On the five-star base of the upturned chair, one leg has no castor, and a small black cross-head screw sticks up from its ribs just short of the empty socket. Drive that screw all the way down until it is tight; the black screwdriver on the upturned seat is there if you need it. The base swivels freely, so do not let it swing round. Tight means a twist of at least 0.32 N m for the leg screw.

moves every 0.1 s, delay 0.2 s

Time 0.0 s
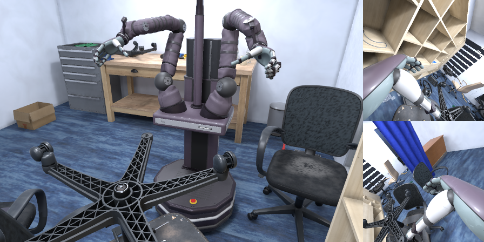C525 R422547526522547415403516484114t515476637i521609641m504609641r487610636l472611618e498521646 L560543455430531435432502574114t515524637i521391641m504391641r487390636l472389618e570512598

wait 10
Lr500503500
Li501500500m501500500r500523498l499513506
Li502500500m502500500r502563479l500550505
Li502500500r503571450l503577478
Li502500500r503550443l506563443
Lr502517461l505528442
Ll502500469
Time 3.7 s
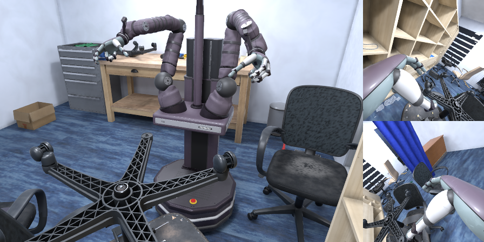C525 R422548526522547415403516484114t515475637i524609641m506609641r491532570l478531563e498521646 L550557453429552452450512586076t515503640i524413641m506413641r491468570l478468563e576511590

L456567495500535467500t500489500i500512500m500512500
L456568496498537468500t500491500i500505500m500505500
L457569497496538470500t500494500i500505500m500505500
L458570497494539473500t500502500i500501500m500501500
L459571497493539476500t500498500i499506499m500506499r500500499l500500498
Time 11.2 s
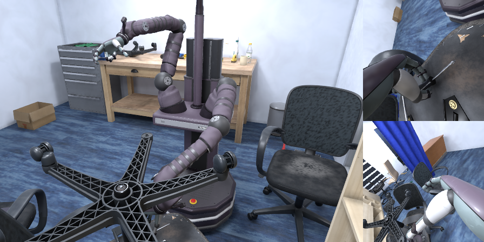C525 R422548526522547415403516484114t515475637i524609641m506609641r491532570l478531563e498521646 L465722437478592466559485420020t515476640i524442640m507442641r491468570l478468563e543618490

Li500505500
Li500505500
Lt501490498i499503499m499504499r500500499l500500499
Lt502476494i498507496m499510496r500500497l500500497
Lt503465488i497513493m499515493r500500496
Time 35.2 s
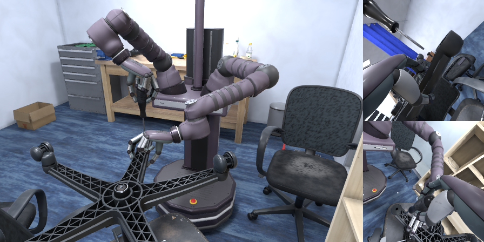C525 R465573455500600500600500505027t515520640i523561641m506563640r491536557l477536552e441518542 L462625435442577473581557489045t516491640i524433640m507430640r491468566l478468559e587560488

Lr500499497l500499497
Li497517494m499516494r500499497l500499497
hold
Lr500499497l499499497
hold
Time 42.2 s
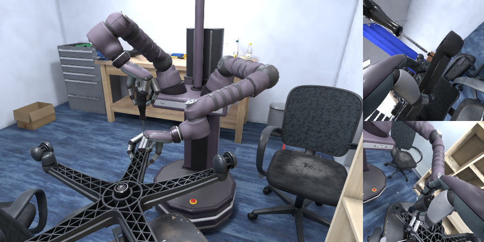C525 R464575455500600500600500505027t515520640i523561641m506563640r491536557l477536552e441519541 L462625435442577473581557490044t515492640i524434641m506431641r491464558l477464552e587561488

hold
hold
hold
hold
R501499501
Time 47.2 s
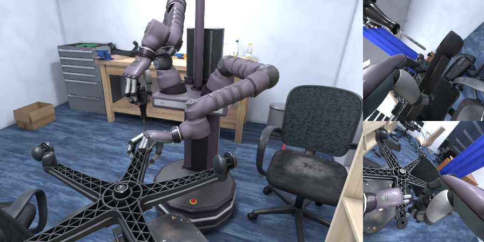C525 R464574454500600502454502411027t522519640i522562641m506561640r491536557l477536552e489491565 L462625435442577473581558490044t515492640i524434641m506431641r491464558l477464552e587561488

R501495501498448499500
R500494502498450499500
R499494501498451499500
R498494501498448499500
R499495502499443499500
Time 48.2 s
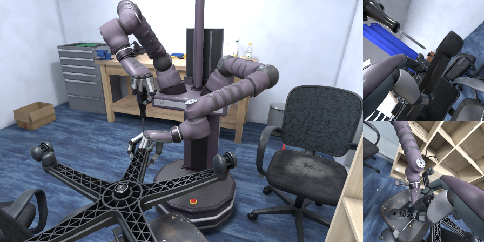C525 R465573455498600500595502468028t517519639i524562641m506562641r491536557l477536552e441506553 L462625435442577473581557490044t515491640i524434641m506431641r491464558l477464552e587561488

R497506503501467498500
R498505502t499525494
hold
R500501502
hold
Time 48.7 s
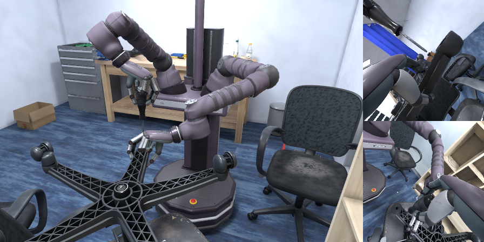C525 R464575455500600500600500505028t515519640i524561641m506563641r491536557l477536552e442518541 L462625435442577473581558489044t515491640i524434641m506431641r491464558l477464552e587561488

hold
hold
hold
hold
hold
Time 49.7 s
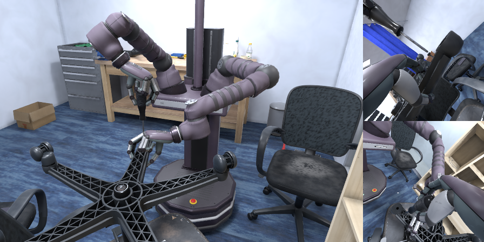C525 R465576455500600500600500506028t514519640i524561641m506563641r491536557l477536552e442519541 L462625435442577473581558489044t515491640i524434641m506430641r491464558l477464552e587561488

hold
hold
R501499500
hold
R502499500
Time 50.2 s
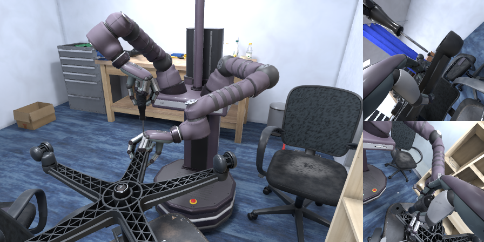C525 R465576455500600500600500506028t514519640i524561641m506563641r491536557l477536552e442519541 L462625435442577473581558489044t515491640i524434641m506430641r491464558l477464552e587561488

hold
R500500501
R500501501
R500502501
R500502502499502500500
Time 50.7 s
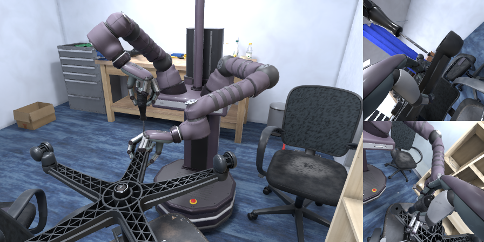C525 R465576454500600500600500506028t514519640i524561641m506563641r491536557l477536552e442519540 L462625435442577473581558489044t515491640i524434641m506430641r491464558l477464552e587561488

R500502502499512500500
R499501502500526500500
R499500501500546500500t503526493m500487494
R500500501500561500500
R499500501499569500500
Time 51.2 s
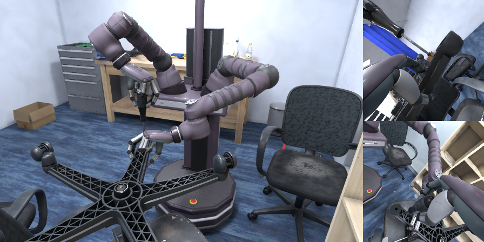C525 R465577454500600500598500481028t513519640i524561641m507563641r491536557l477536552e440513547 L462625435442577473581558489044t515491640i524434641m506430641r491464558l477464552e587561488

R499500502499570500500t508526494
R498500502499565500500t512525494i497489496m498485494
R498500502499558500500t514525494
R499500501499552500500
R499501501499550500500t514526493e568481510
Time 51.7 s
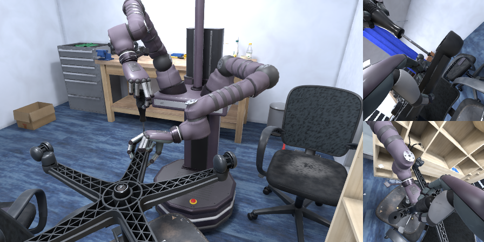C525 R465577454500600501544501410027t509520639i524559640m507564640r491536557l477536552e450494564 L462625435442577473581558489044t515491640i524434641m506430641r491464558l477464552e587561488

R500501501499549500500
R499500501499548501500
R499500501500550502500
R498500501500559502500
R499500501500569502500t512526493
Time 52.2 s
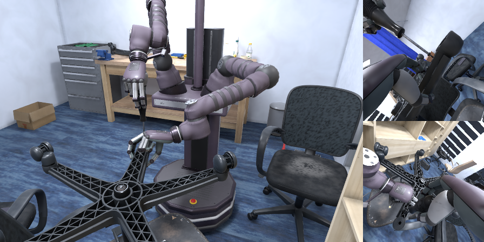C525 R465577454502600500478501403027t512519639i524560640m506563640r491536557l477536552e478489566 L462625435442577473581558489044t515491640i524434641m506430641r491464558l477464552e587561487

R499499501500576502500
R500499501500579502500
R500500501500579502500
R500500502501577502500
R500500503501567501500
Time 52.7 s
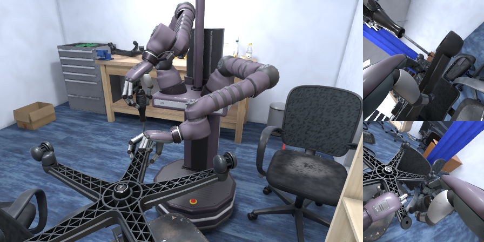C525 R464577454501600499402501479028t514519640i524560641m506563640r491536557l477536552e509506554 L462625435442577473581558489044t515491640i524434641m506430641r491464558l477464552e587561488

R500500503501550501500
R501499503501515500500t511527492i498487495
R501497503501483500500
R502494503501457500500
R502490502501443501500
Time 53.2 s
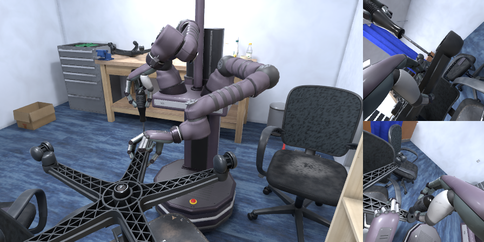C525 R464577454500600499402500519028t517519640i524561641m506562640r491536557l477536552e508518542 L462625435442577473581558489044t515491640i524434641m506430641r491464558l477464552e587561488

R501487502500434501500t503526493m500489495
R502488502500428500500t498526494i497485495m500491496
R502493502499424500500t496526493
R502497502499424500500
R502498502498431500500t496526493
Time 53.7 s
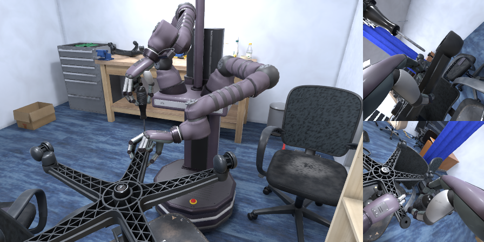C525 R465574454501600502432502427027t523519639i523562641m506560640r491536557l477536552e502497561 L462625435442577473581558489044t515491640i524434641m506430641r491464558l477464552e587561488

R501497502498440500500
R501495501498446500500t496526494
R500494501498449500500
R499494501498450499500
R499494502499451499500
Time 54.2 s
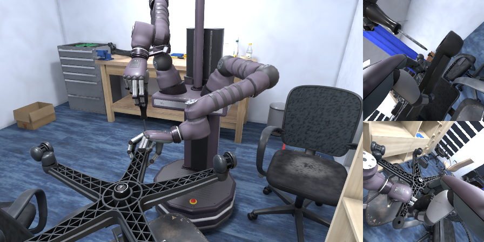C525 R465575454499600502501502400028t519519640i523562641m506562640r491536557l477536552e469489567 L462625435442577473581558489044t515491640i524434641m506430641r491464558l477464552e587561488

R499494502499447499500t499526493i499487495
R499495502499442499500
R499496501500436498500
R499497501500430498500
R498499501500430498500
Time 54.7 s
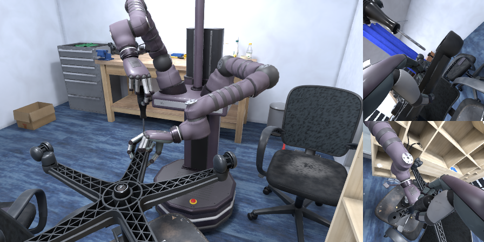C525 R465574454498600501571502429028t517519640i524561641m506562640r491536557l477536552e445498560 L462625435442577473581558489044t515491640i524434641m506430641r491464558l477464552e587561488

R497502502500436498500 Lt501468493i497516495m500516495
R496504502501451498500t499526493
R497506503501470498500
R498505502
R499503502
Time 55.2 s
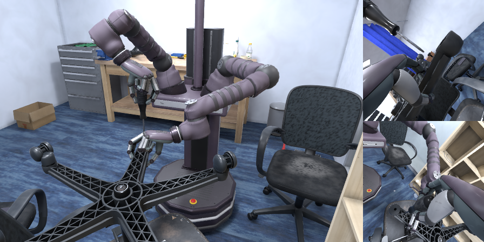C525 R465575454500600499600500502028t515519640i524561641m506563640r491536557l477536552e442517542 L462625435442577473581558489044t516491640i524434641m507430641r491464558l477464552e587561488

R500501502
hold
hold
hold
hold
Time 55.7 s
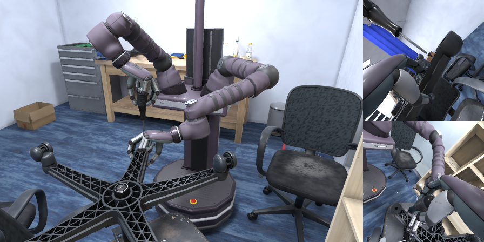C525 R465576454500600500600500506028t514519640i524561641m506563641r491536557l477536552e443519541 L462625435442577473581558489044t516491640i524433641m507430641r491464558l477464552e587561488

hold
hold
Rt503526493m500487494
R499499502
R499500502
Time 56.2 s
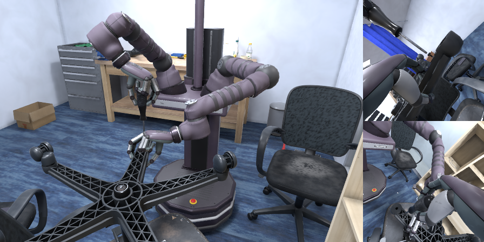C525 R465576454500600500600500506028t514519640i524561641m506563641r491536557l477536552e443519541 L462625435442577473581558489044t516491640i524433641m507430641r491464558l477464552e587561488

hold
R500501502
R500501502
R500502502
R500502502500502500500
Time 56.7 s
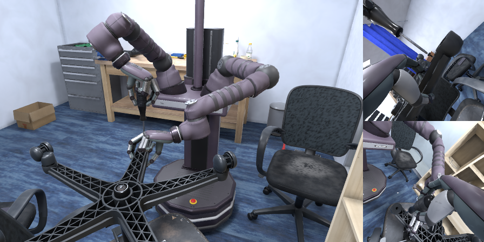C525 R465576455500600500600500506028t515519640i524561641m507563640r491536557l477536552e442519541 L462625435442577473581558489044t516491640i524433641m507430641r491464558l477464552e587561488

R500502501500513500500
R500502501500526500500
R500502501500546500500
R500502501500561500500
R499502502500569500500e517447550
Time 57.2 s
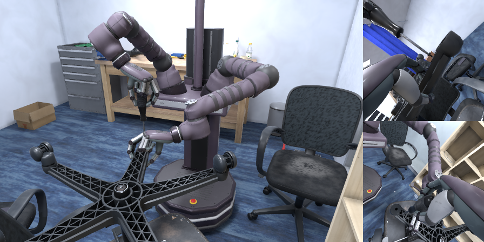C525 R465577454500600500598500482028t515519640i524561641m507563640r491536557l477536552e440513547 L462625435442577473581558489044t516491640i524433641m507430641r491464558l477464552e587561488

R499503502499570500500
R498503502499565500500
R498503502499558500500t503526493m499488496
R499503501499552500500
R500503501499549500500
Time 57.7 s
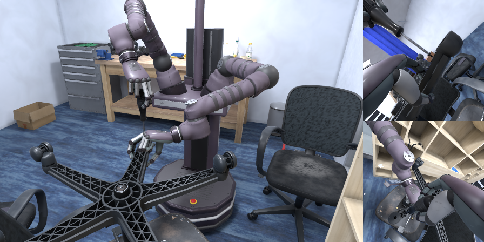C525 R465577454500600501537501407028t515519640i524560640m507562640r491536557l477536552e452494564 L462625435442577473581558489044t516491640i524433641m507430641r491464558l477464552e587561488

R500503501499548500500
R500503502499548500500
R499503501500550501500
R499501501500558502500e601522486
R498500501500568502500t508526493
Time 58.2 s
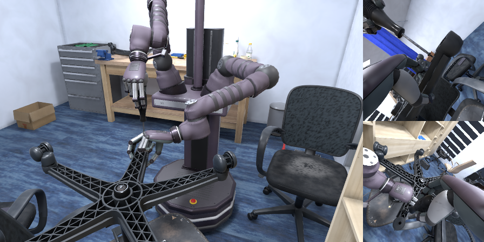C525 R465577454502600501477501403027t512519639i524560640m506563640r491536557l477536552e480489566 L462625435442577473581558489044t516491640i524433641m507430641r491464558l477464552e587561487

R499499501500575502500
R499499501499578502500t512526494m499486495
R500500501500579502500
R500500502500577501500t513526493
R500500503501568501500
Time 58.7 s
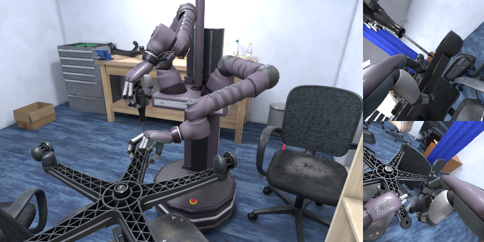C525 R464577454501600500405501467027t509520639i524560640m506564641r491536557l477536552e511507553 L462625435442577473581558489044t516491640i524434641m507430641r491464558l477464552e587561488

R500500504501550501500t513526493
R500499503501516501500
R500498503501483500500
R501494502501457500500 Li499516495m498517494
R501490502500443500500
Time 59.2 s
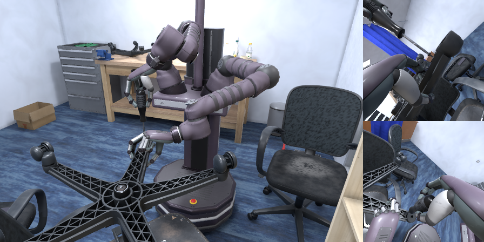C525 R464577454500600500402500519027t514519639i524561640m506563640r491536557l477536552e510519542 L462625435442577473581558489044t516491640i524434641m507430641r491464558l477464552e587561488

R501488502500434500500i497486495m500488495
R501488502499428500500
R501493503499424500500t499526493m500490496
R502496502499424500500
R502498502498432500500t497526493
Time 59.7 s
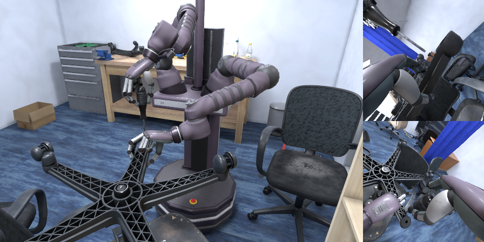C525 R464574454501600501424502435027t522519640i524562641m506561640r491536557l477536552e504498560 L462625435442577473581558489044t516491640i525434641m505430641r491464558l477464552e587561487

R502497502498440500500
R501496502498446500500
R500495502498449500500
R499494501498450499500t498526493
R498493501498451499500
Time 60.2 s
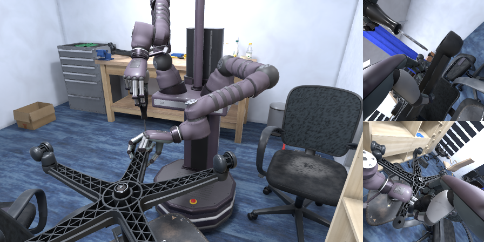C525 R465575454499600502501502400027t520519640i524561641m506561640r491536557l477536552e470488567 L462625435442577473581558489044t516491640i525434641m505430641r491464558l477464552e587561488

R498494502499446498500
R499495502499440498500
R499496502500433498500t498526493i498487495
R498496501499428498500
R497498501500430498500
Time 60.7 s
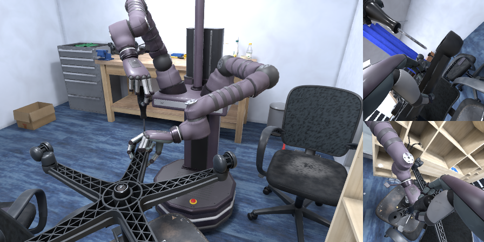C525 R465574455498600501572502430027t518519639i524561641m506562641r491536557l477536552e446498559 L462625435442577473581558489044t516491640i525434641m505430641r491464558l477464552e587561488

R497502502500438497500
R497505502501454498500
R497506503501473499500
R498505502m500487494
R499502502500496500500
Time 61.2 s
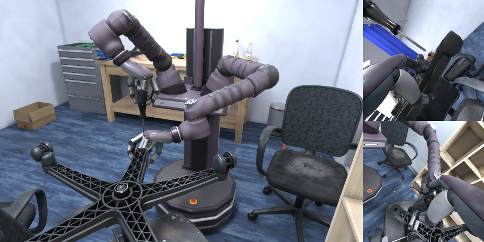C525 R465575455500600500600500502028t515520639i524561641m506563641r491536557l477536552e443517542 L462625435442577473581558489044t516491640i525434641m505430641r491464558l477464552e587561488

R500501502
hold
hold
Lt499468493
hold
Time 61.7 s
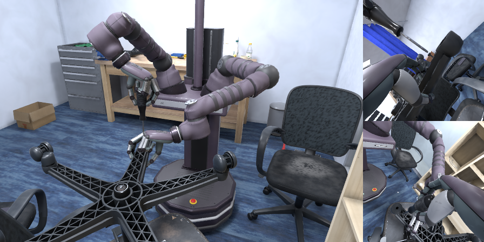C525 R465576455500600500600500506028t515520639i524561641m507563641r491536557l477536552e443518541 L462625435442577473581558489044t516491640i525434641m505430641r491464558l477464552e587561488

hold
hold
hold
hold
hold
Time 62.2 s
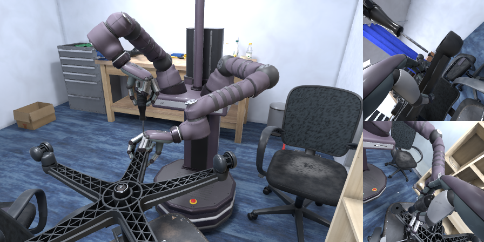C525 R465576455500600500600500506028t515520639i524561641m507563641r491536557l477536552e443518541 L462625435442577473581558489044t515491640i525434641m505430641r491464558l477464552e588561488

R501499501
R502499500
hold
R501500500
R500501501
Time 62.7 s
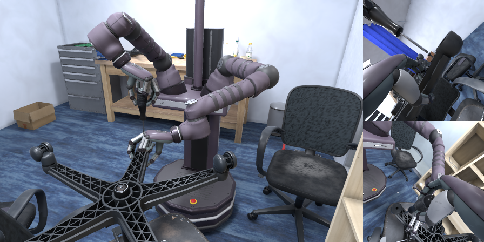C525 R465576454500600500600500506028t515520639i524561641m507563641r491536557l477536552e444518541 L462625435442577473581558489044t515491640i525434641m505430641r491464558l477464552e588561488

hold
R500502502
R500502502500502500500
R499502501500512500500
R499501501500526500500e495479520
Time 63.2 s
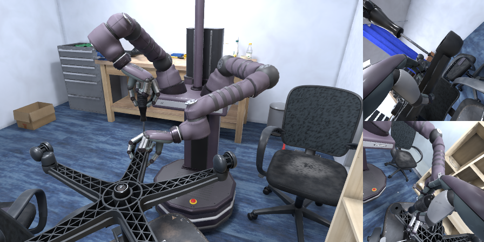C525 R465577454500600500600500505028t515520639i524561641m507563641r491536557l477536552e443518541 L462625435442577473581558489044t515491640i525434641m505430641r491464558l477464552e588561488

R499500501500546500500
R499500501499561500500
R498500502499569500500
R497500502499570499500t510524494i497488496m499484493
R498500502499565499500
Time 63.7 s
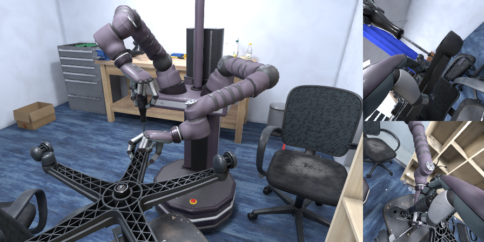C525 R465577454499600501584502446026t507521639i524560640m507564641r491536557l477536552e443503554 L462625435442577473581558489044t515491640i525434641m505430641r491464558l477464552e588561488

R498500502498558500500t514525494i497489497
R499501502499553500500
R500501502499550501500e570482510
R500501501499549501500
R500501501500549501500t513526493m499485494
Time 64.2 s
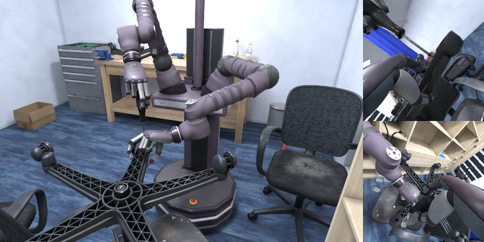C525 R465577454501600501518501402027t510520639i524560640m507564640r491537557l477536552e462490565 L462625435442577473581558489044t515491640i525434641m505430641r491464558l477464552e587561488

R499501501500552501500
R498501501500561502500
R498500501500570502500
R499499501500576502500t513526493i497488496
R500499501500579502500
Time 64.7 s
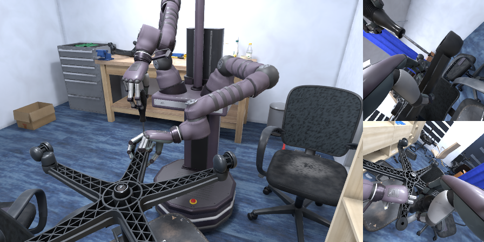C525 R464577454502600500443501418027t512519639i524560641m507563640r491537557l477536552e498494563 L462625435442577473581558489044t515491640i525434641m505430641r491464558l477464552e587561487

R500500501501579502500
R500500502501576502500
R500500503501566501500
R501500504501547501500
R501499503502512500500
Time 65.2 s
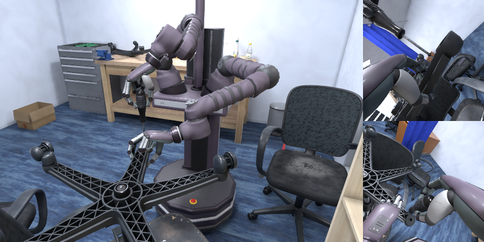C525 R464577453500600498400501510028t515519640i524561641m506563640r491537557l477536552e512518544 L462625435442577473581558489044t515491640i525434641m505430641r491464558l477464552e587561488

R501497502502480500500
R501494502501455500500t508527493m500487495
R501490502500442500500
R501487502499433501500t502527493m500490496
R502489502500427500500t497527493i498486495
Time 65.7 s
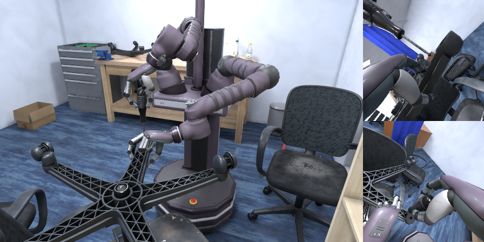C525 R464576454501600500401501488027t524519640i523561641m507560640r491537557l477536552e513513549 L462625435442577473581558489044t515491640i525434641m505430641r491464558l477464552e588561488

R502494502500424501500
R502497502499425500500t496526493
R502498502498432500500
R501497502498439500500t496526493
R501496502498445500500
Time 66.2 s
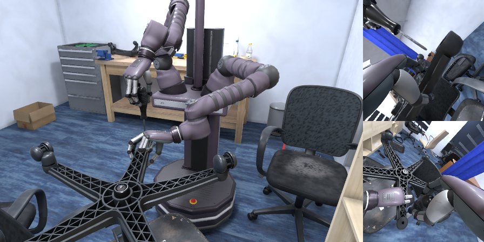C525 R465575454500600502466502406027t521519640i523562641m507561640r491537557l477536552e491491565 L462625435442577473581558489044t515491640i525434641m505430641r491464558l477464552e587561488

R500495502498447500500
R500494501498449499500
R499493501498448499500
R499494501499443499500t498526493e443526479
R499495501499438498500
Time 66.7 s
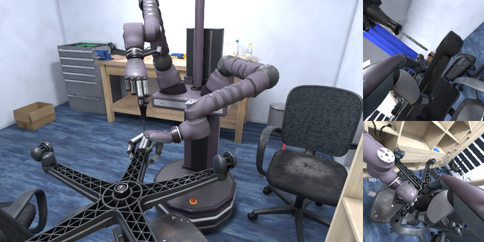C525 R466575454499600501532502405027t519519640i523562641m507562640r491537557l477536552e458491565 L462625435442577473581558489044t515491640i525434641m505430641r491464558l477464552e587561488

R500496501500431498500
R499497501500427498500
R498500501500431498500
R497503502500441497500
R497506502500460498500
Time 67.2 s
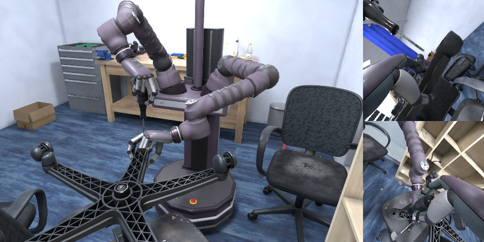C525 R466574454498600500595502470028t516519640i523562641m507563641r491537557l477536552e444507549 L462625435442577473581558489044t515491640i525434641m505430641r491464558l477464552e588561488

R498506503501478499500
R499504502 Li497516496m501517494
hold
hold
hold
